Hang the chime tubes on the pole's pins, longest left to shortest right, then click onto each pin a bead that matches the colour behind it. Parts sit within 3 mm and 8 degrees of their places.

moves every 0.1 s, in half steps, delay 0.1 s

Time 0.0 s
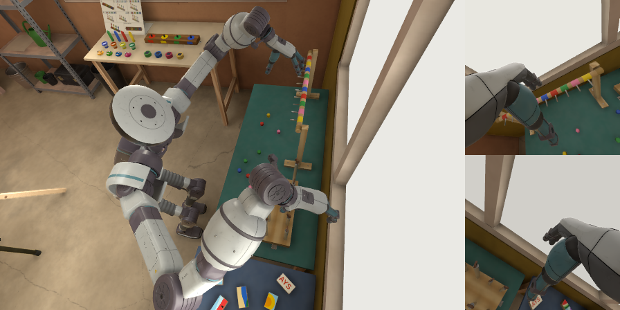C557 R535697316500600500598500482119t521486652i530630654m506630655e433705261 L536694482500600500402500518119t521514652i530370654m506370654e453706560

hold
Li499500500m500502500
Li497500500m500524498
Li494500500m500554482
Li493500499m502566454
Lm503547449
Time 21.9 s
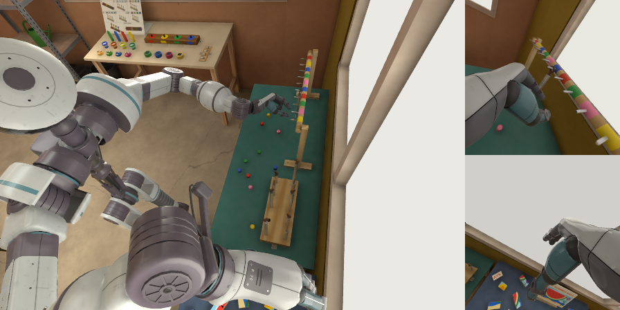C557 R502627259500600500596499474119t521486652i530630654m506630655e393632214 L539745464582550472467501406013t522466653i523418655m509446593e391720517

L480524369498504499500e525576429
L482524370e524574422
L482528370500504500500e524572418
L482528370500504500500e524568415
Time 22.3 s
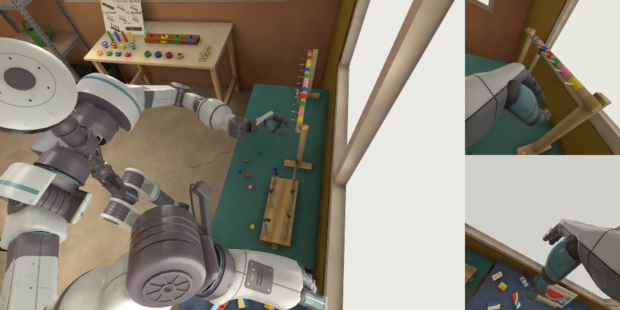C557 R502627259500600500596500474119t521486652i530630654m506630655e393632214 L535750437581550470465501406013t522466653i523418655m509446593e396736503

L482528370499504502500e523564412
L481526371497504501500e521560411
L481524371498504499500e518554408
L478528372500504500500e517550407
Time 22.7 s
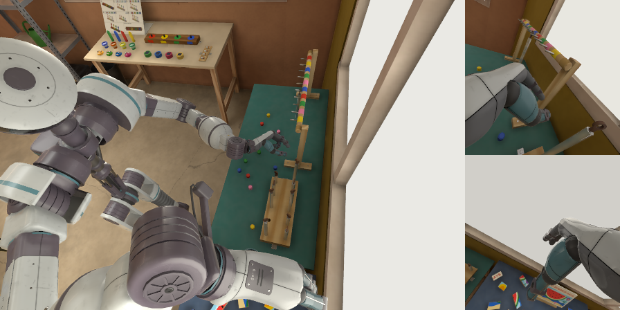C557 R502627259500600500596500474119t521486652i530630654m506630655e393632214 L532755411580550468463500407013t522466653i523418655m509446593e401749485

L483524372500504500500e517544407
L492532382499504502500e516536411
L504534397499504502500e519530419
L515528426498504499500e519518440
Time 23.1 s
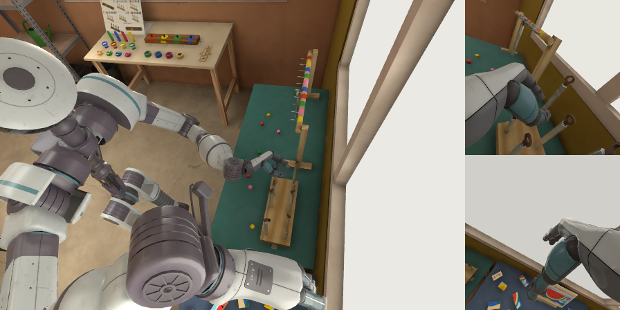C557 R502627259500600500596500474119t521486652i530630654m506630655e393632214 L529761386579550466460500408013t521466653i523418655m509446593e405758466

L518526455500504500500
L515514481
hold
hold
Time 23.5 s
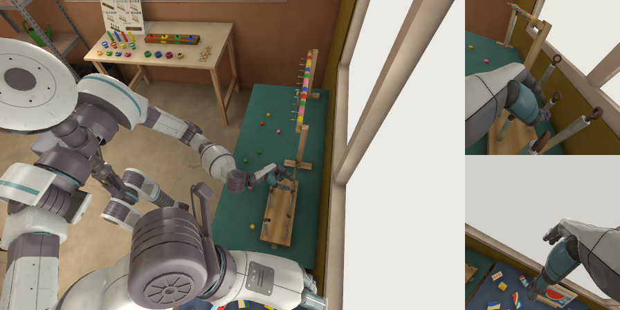C557 R502627258500600500596500474119t521486652i530630654m506630655e393633214 L532766374579550464459500409013t521466653i523418655m509446593e408761456

hold
hold
L509504496500502500500
L517510493500504500500
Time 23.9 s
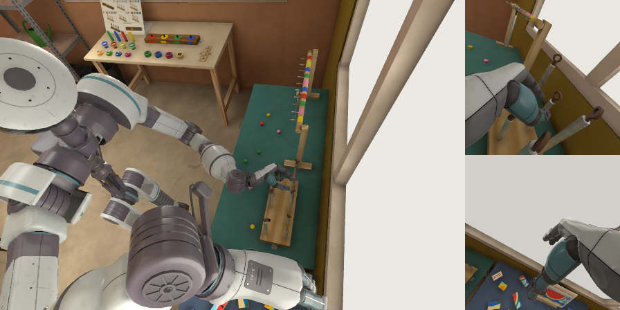C557 R502627259500600500596500474119t521486652i530630654m506630655e393633214 L532766374579550464458500409013t521466653i523418655m509446593e408761456

L518510492
L515510494
L507504495
hold
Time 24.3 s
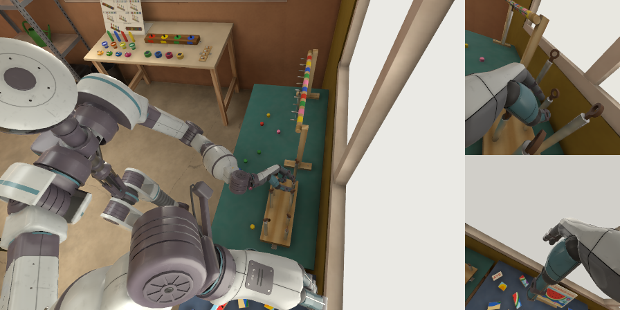C557 R502627259500600500596500474119t521486652i530630654m506630655e393633214 L535768373578550463457500410013t521466653i523418655m509446593e409761455

hold
hold
L503502499t500496500i500504500
L505504498t500494500i501506500
Li501506500
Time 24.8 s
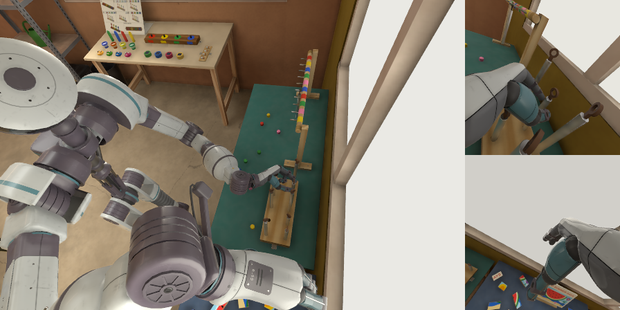C557 R502627259500600500596500474119t521486652i530630654m506630655e393633214 L535768373578550463457500410012t522465653i523419655m509446593e410761455

Lt500495500i501506500
Lt500495500i501506500
Lt500495500i501506500
Lt500497499i500503499m500500499
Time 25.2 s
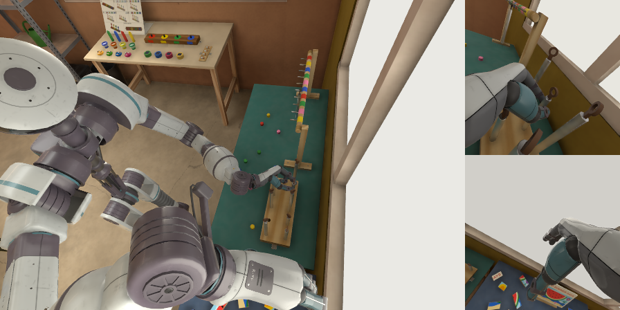C557 R502627259500600500596500474119t521486652i530630654m506630655e393633214 L536768372578550463457500410003t522459654i524426656m509446593e410761454

L500496500t500494497i500507497m500500497
L500480500t501491496i501510496m500501496e508494507
L500458500t501491497m500500496e512490507
L499438502t501490498m500500496e518490505
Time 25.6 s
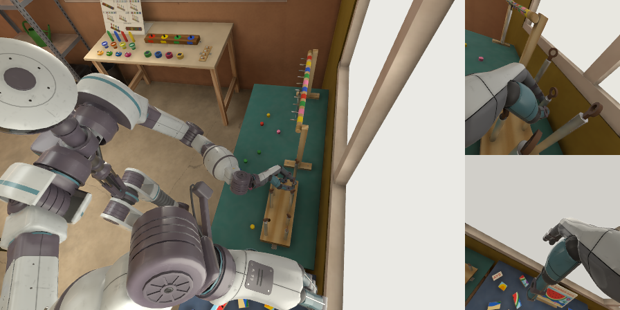C557 R502627259500600500596500474119t521486652i530630654m506630655e393633214 L536767373578550463457500410002t521459653i524427655m509446590e410760455

L494428503m500500496e516490504
L478414515m500500496e511490517
L462398527498500499500e505488528
L450394541m500500496e500486538
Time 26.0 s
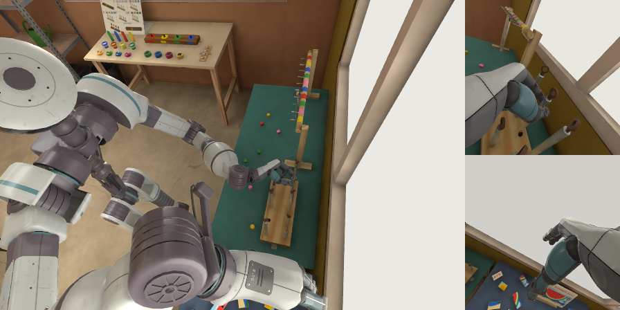C557 R502627259500600500596500474119t521486652i530630654m506630655e393632214 L534753374578550463457500410001t521458653i524427655m509446585e413758456

L448400554e498482546
L461408577m500500496e494474565
L474428598e487466582
L492448616m500499498e479458598
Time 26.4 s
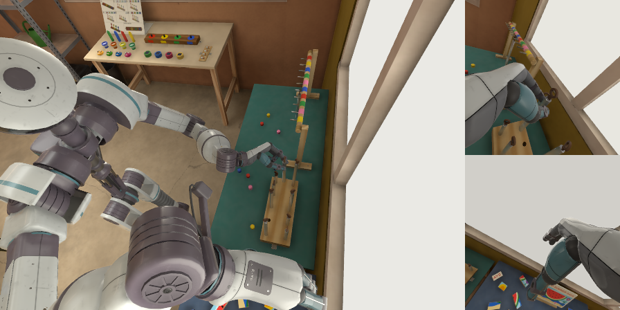C557 R502627259500600500596500474119t521486652i530630654m506630655e393632214 L525732384578550462457500410001t521458653i524427655m509446581e413754466

L504458623e473450604
L511470627e465444606
L515476627e460440603
L520482627500498500500e455436599
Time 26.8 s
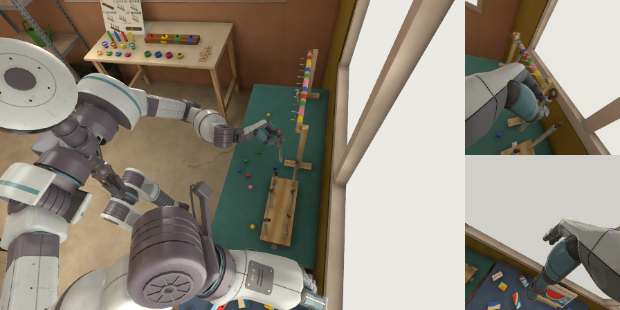C557 R502627259500600500596500474119t521486652i530630654m506630655e393633214 L524724408578550462456500410002t521458653i524427655m509445579e407745487

L522488628e452434592
L523496629e447434585
L524500627e446436578
L527506626e448440567
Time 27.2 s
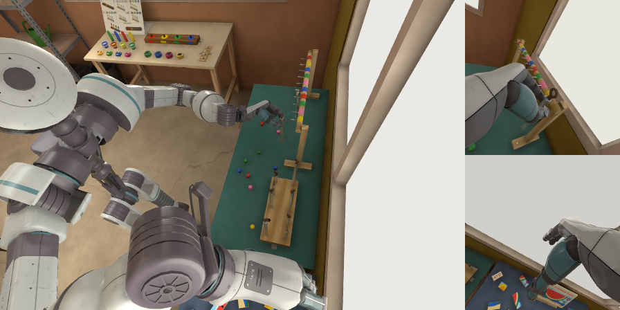C557 R502627259500600500596500474119t521486652i530630654m506630655e393633214 L528721434578550462457499410002t521458653i524427655m509445579e397732506

L528516624e450448555
L532526622e453460540
L534532621e459468530
L535546615e467482519
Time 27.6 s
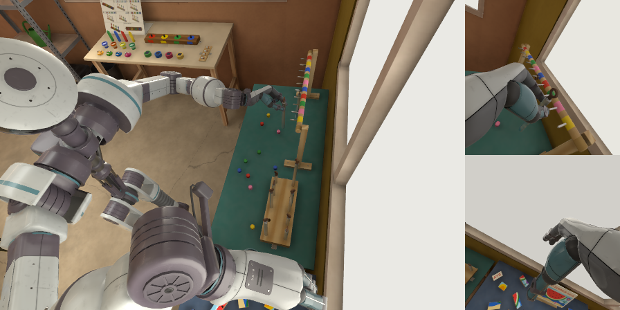C557 R502627259500600500596500474119t521486652i530630654m506630655e393633214 L534724459578550462457499410002t521458653i524427655m509445579e387721517

L537558611e475490512
L540566606e486498504
L544562604t502490497m500499499e497498501
L545556597e510498499
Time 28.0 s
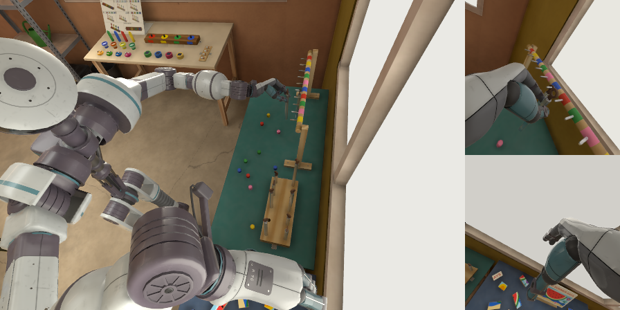C557 R502627259500600500596500474119t521486652i530630654m506630655e393633214 L541734482578550462457499410002t521458653i524427655m509445579e381717521

L546546587e521494500
L540528565502498501500e525492500
L532512542e523492499
L519502519e514496499
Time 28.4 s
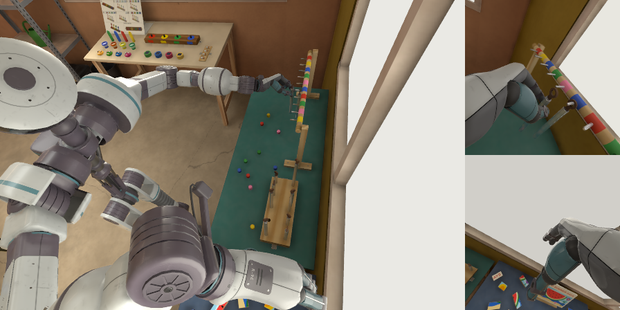C557 R502627259500600500596500474119t521486652i530630654m506630655e393632214 L551744500578550463457499410002t521458653i524427655m509444578e385715521

Le508500498
L498504499500498500500
hold
hold
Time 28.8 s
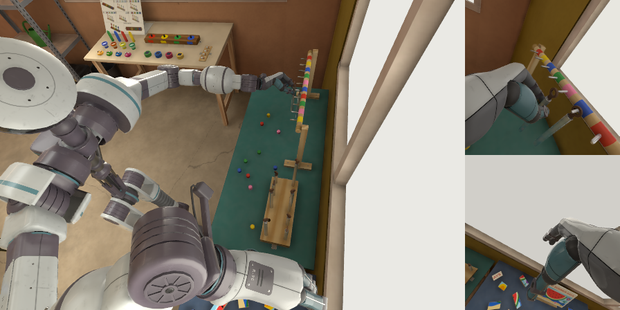C557 R502627259500600500596500474119t521486652i530630654m506630655e393632214 L552744502578550463458500409002t521458653i524427655m509444578e386715521

L505500496497496501500
L511498492495494502500
L524496490495494502500e527504492
L533498490
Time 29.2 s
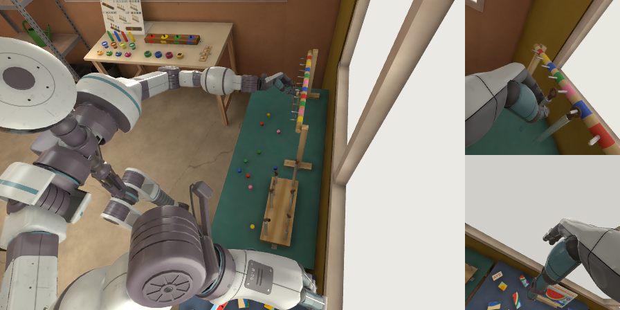C557 R502627259500600500596500474119t521486652i530630654m506630655e393632214 L553744501579550464460498408002t521458653i524427655m509444578e387716520

L535500490t503491497
L532500492
L519502494
L505504498
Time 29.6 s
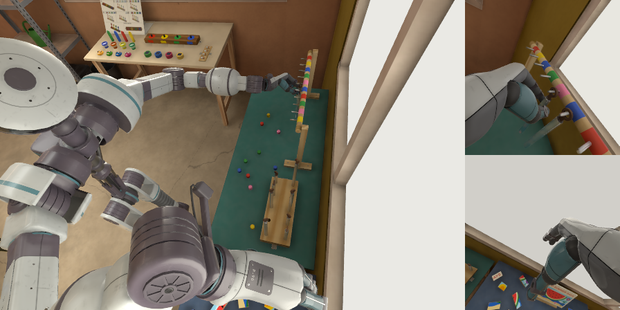C557 R502627259500600500596500474119t521486652i530630654m506630655e393633214 L560743499579550465461496408002t522458653i524427655m509444578e394718518

hold
hold
hold
hold
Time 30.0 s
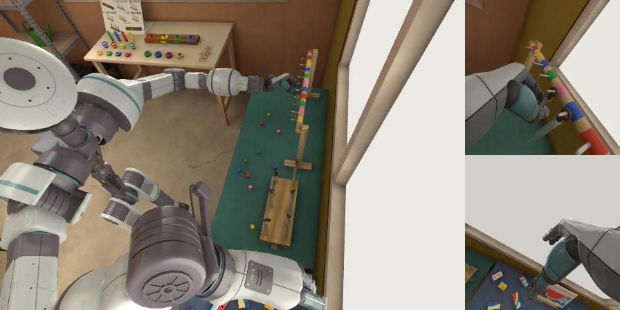C557 R502627259500600500596500474119t521486652i530630654m506630655e393633214 L560744499579550465461497408002t522458653i524427655m509444578e395718517

L500502500t501495499i501504499
L500504500t500499500i500500501
Lt500501500i500499500
hold
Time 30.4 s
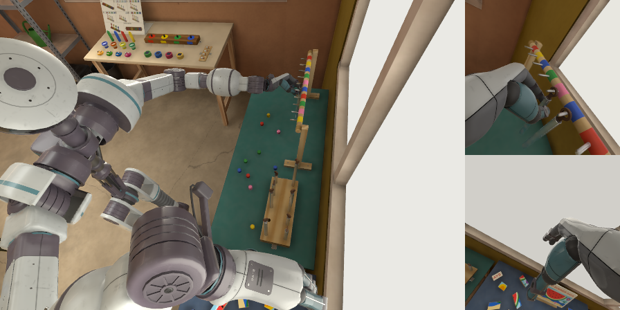C557 R502627259500600500596500474119t521486652i530630654m506630655e393633214 L560744499579549465461497408003t522459653i524426655m509444578e395718517

Lt500501500i500500499
Lt500501500i500499500
Lt500505500i499495500m500500501
L496498503t500507500i499492500m500500502
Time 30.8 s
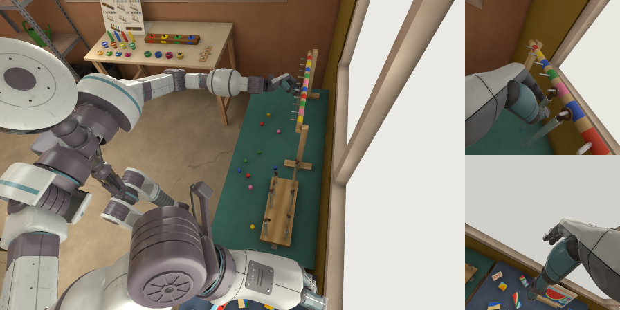C557 R502627259500600500596500474119t521486652i530630654m506630655e393633214 L560744499579550465461497408006t522461653i524425655m509444578e395718517

L483490507t499505500i499494500m500502509
L463482505t499501500m500501506e467478523
L439484478498506499500m499501508e447480526
L422494446498512499500m499500506e433496518
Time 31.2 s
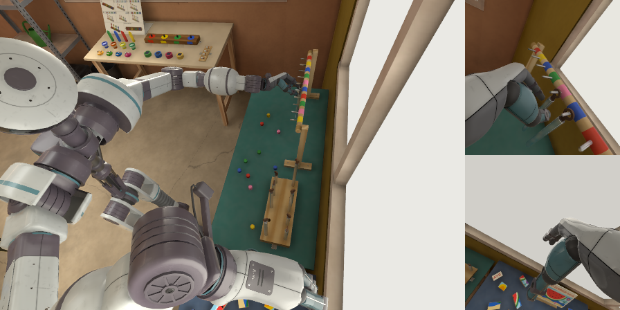C557 R502627259500600500596500474119t521486652i530630654m506630655e393633214 L556742500579549465461497408014t522466653i523418655m509446586e391717519

L418512417498514499500m500500506e434516505
L425520400498516499500e441526495
L437522390497520496500e452524492
L445522388497524496500m500500501e461520492
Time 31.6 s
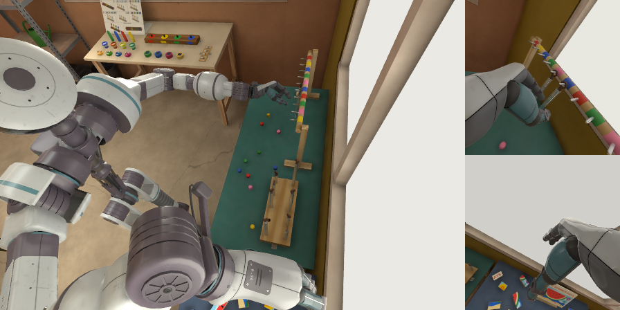C557 R502627259500600500596500474119t521486652i530630654m506630655e393633214 L540744482576548456452496412013t521465653i523418655m509446592e379718520

L451520385496528495500e473512495
L455520382495532497500e483506498
L462516381496534495500e496500500
L466516379496536495500e508496502
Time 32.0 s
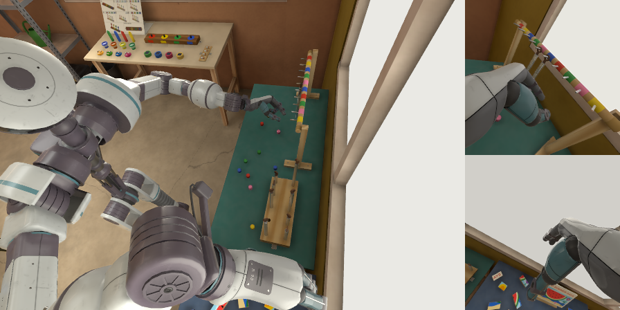C557 R502627259500600500596500474119t521486652i530630654m506630655e393632214 L530747459568545442436495423013t521465653i523418655m509446593e373722519

L471516377496538495500e520492504
L477514376496540495500e532490504
L478514377496538495500e541492500
L479514375496538495500
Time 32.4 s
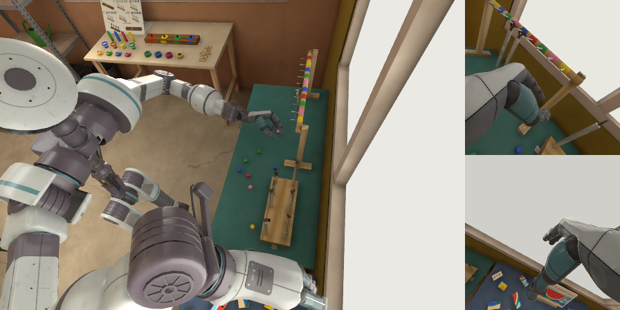C557 R502627259500600500596500474119t521486652i530630654m506630655e393633214 L524750433552542426419496441013t521465653i523418655m509446593e376722519

L479518375495536497500
L481518376495534497500
L484520375496532495500
L485522373497530496500e566514470
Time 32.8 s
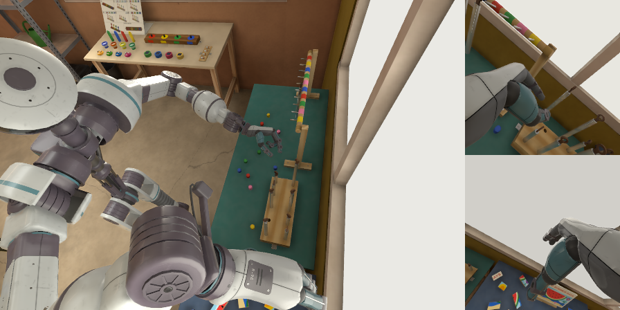C557 R502627259500600500596500474119t521486652i530630654m506630655e393633214 L519754408535538414408497462013t521465653i523418655m509446593e385723516

L486524372497528496500e569516465
L485524376496526498500
L479524384496526498500
L478520397497524496500
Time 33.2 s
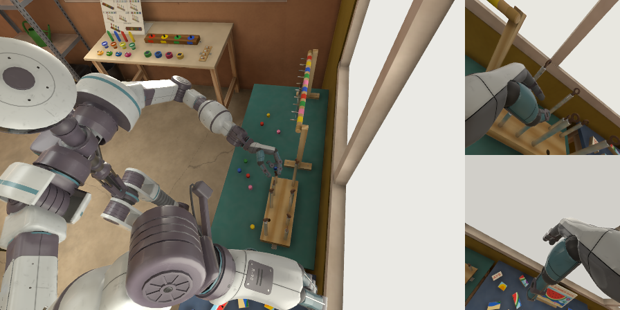C557 R502627259500600500596500474119t521486652i530630654m506630655e393632214 L515758382519535408402498479013t521465653i523418655m509446593e398728509

L481514421499518497500
L486510447500512500500
L494504474500506500500
hold
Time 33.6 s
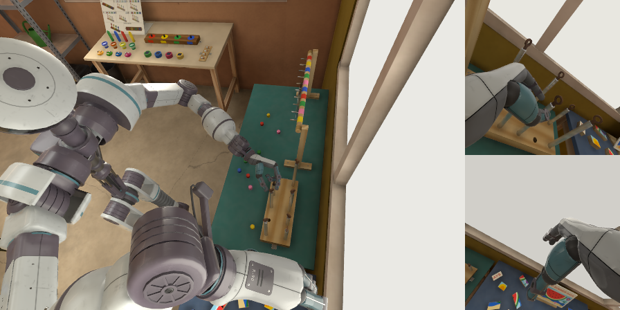C557 R502627258500600500596500474119t521486652i530630654m506630655e393632214 L511761368509534406400499490013t521465653i523418655m509446593e406730503

hold
hold
L501504489500504500500
L502508480500506500500
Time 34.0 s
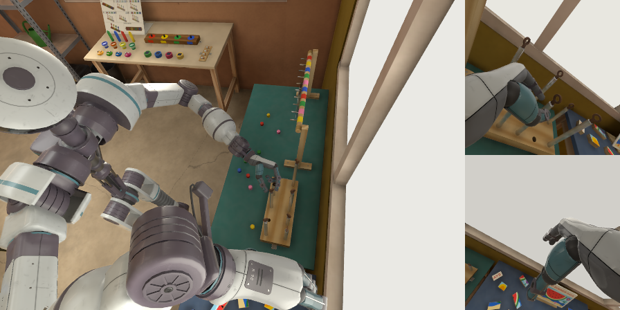C557 R502627259500600500596500474119t521486652i530630654m506630655e393632214 L511761367509534406400500491013t521465653i523418655m509446593e407730502

L503508479
L500506484500502500500
L499504493
hold
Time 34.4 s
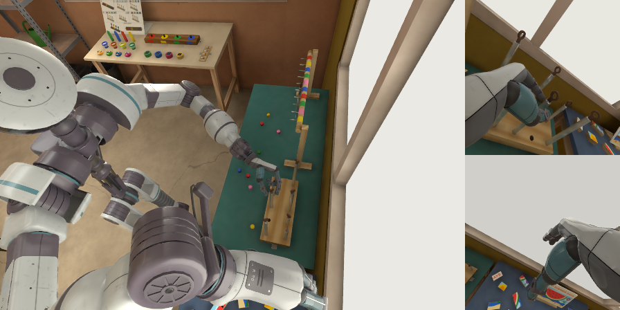C557 R502627258500600500596500474119t521486652i530630654m506630655e393632214 L511762364506534406400500494013t521465653i523418655m509446593e410731501

hold
L500500500
hold
Lt500497500i500504500
L500502496t500496500i501506500
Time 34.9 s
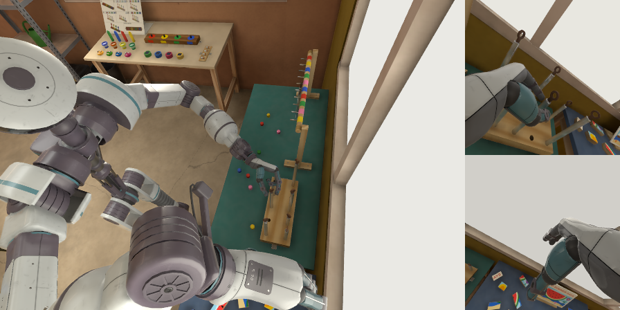C557 R502627259500600500596500474119t521486652i530630654m506630655e393632214 L511762364506534406400500494013t521465653i523418655m509446593e410731500

Lt500496500i501506500
Lt500496500i501506500
L500500500t500496500i501506500
Lt500496500i501506500
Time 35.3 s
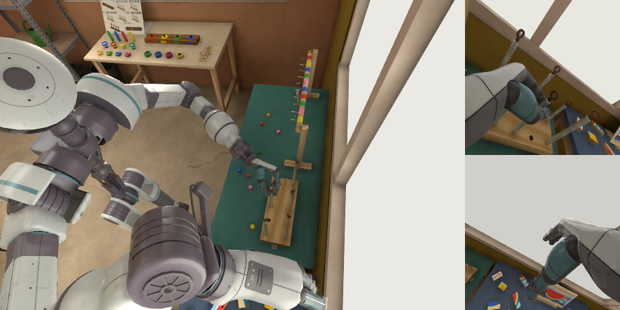C557 R502627259500600500596500474119t521486652i530630654m506630655e393632214 L511763363506534406400500494004t522460653i524426655m509446593e410731500

Lt500499500i500502499
Lt500496499i500505498m500500498
L500488500t501492497i501508497m500501496
L500468500t501491497i502509497
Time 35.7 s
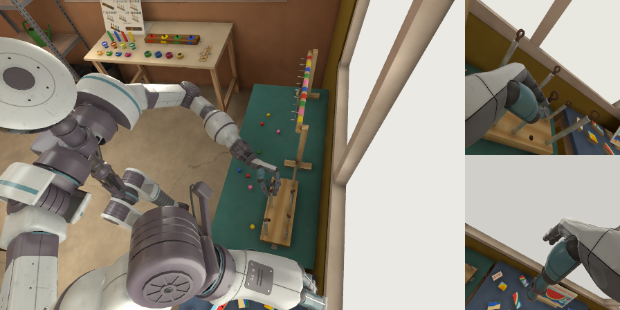C557 R502627259500600500596500474119t521486652i530630654m506630655e393632214 L511763363506534406400500494003t522460653i524427655m509446592e410731500

L499444502t501490497i502510497m500500496
L498428504m500500496e519462524
L490430527500494500500m500500496e500458538
L477444563500488500500t501491498m500500496
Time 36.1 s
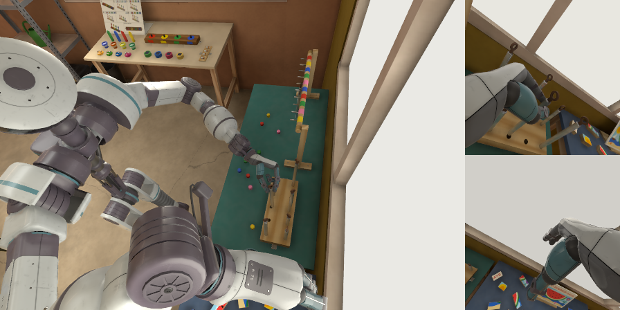C557 R502627259500600500596500474119t521486652i530630654m506630655e393632214 L511751364506534406400500493001t521459653i525428655m509446586e412727503

L465462593500482500500
L462474600500482500500m500500496
L463486598500482500500
L472492598498480499500
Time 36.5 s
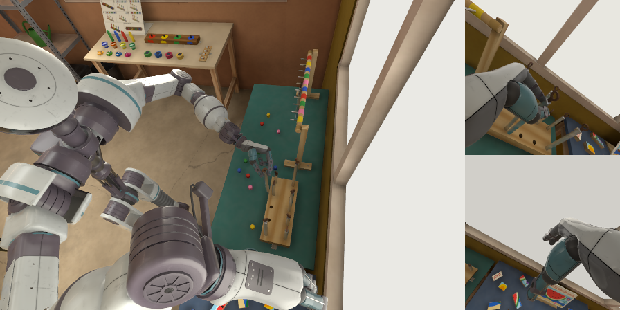C557 R502627259500600500596500474119t521486652i530630654m506630655e393633214 L504744381517535408402500482001t521459653i525428655m509446582e399721514

L484494605498478499500m500499498
L494494615500476500500e405486528
L507492625500474500500e414482524
L521492630500472500500m500499499e423488515
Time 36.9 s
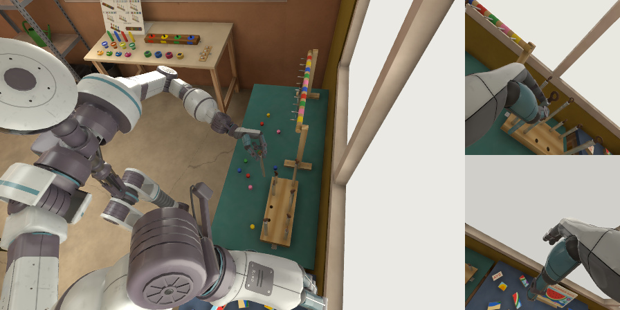C557 R502627258500600500596500474119t521486652i530630654m506630655e393633214 L502742403531535412406500467002t521459653i525428655m509445579e380718520

L535492628498472499500e439494508
L545494627498472499500e455498503
L556496624500472500500e471504498
L562496620500472500500e484508496
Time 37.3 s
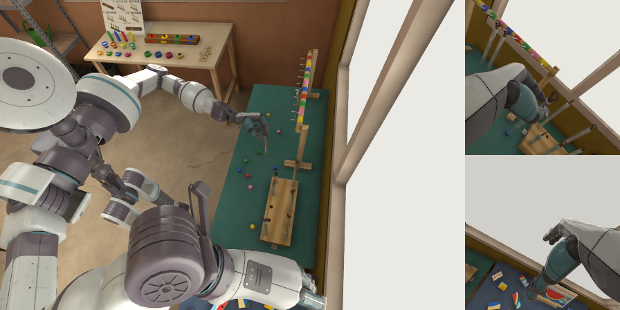C557 R502627259500600500596500474119t521486652i530630654m506630655e393632214 L509740429547534418413500450002t521459653i525428655m509444579e368715523

L566494618500472500500e496508495
L565496619500472500500e503508495
L565496619501472498500e507510495
L563496619501472498500e513510493
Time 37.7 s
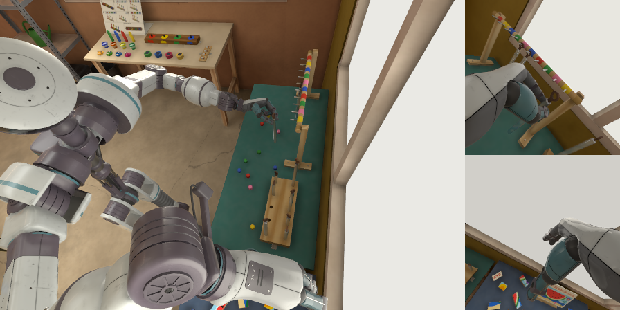C557 R502627259500600500596500474119t521486652i530630654m506630655e393633214 L523739453561534428424499435002t521459653i525428655m509444579e366715523

L560500619500474500500
L560496619500474500500
L557502622502476501500e521506495
L554508623502476501500t503491497i501509497e524502497
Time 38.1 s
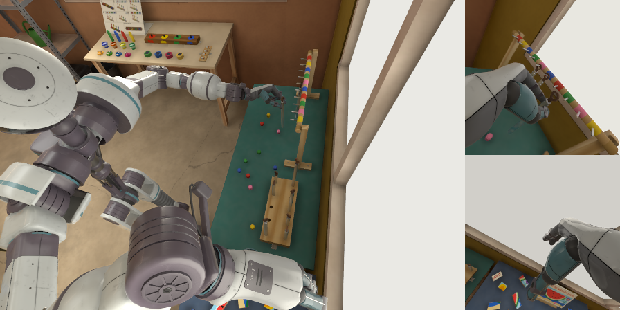C557 R502627259500600500596500474119t521486652i530630654m506630655e393632214 L535738477572534439436500424002t521459653i525428655m509444579e369715523

L553506624500478500500e529500497
L553510620500478500500e531506494
L554512609500478500500e539514487
L555512591500478500500e545522481
